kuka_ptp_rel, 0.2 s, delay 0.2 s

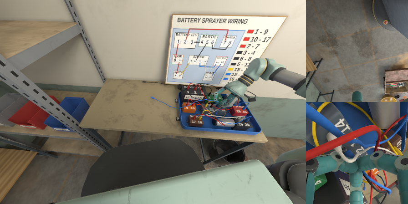R joints 87 78 -96 85 -90 106 45, 389 -436 79, -15 54 -83, -22 80 56, 1, tips 0 -8 131, 8 4 133, -9 3 133. L joints 167 79 -116 129 -121 165 -107, 220 382 326, 0 0 -100, 0 -100 0, 142, tips 0 82 147, 71 -41 147, -71 -41 147. Torso joints 350. Base. Head -10 50. Camera 99 -14 530, 63 -11 -77, -17 -99 0

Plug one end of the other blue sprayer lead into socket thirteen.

R: PTP_REL {A1 -0.04, A2 -0.14, A3 -0.05, A4 -0.53, A5 -0.06, A6 0.20, A7 -0.47}
R: GRIP(0.0)
R: SET_thumb({thumb_x 0.0, thumb_y 1.1, thumb_z -0.4})
R: SET_index({index_x -1.1, index_y -0.8, index_z -1.8})
R: SET_middle({middle_x 1.0, middle_y -0.9, middle_z -0.8})
L: PTP_REL {A1 -0.05, A2 -0.02, A3 0.02, A4 -0.02, A5 0.02, A6 -0.04, A7 0.03}
